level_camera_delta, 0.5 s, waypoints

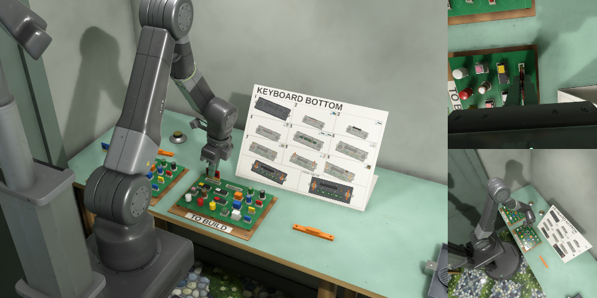R -57 983 1293, -15 99 8, 48 0 88, 5. Base. Camera 1039, -1 57 82, 100 2 0

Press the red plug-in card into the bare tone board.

R500508501500500500495 B500500500
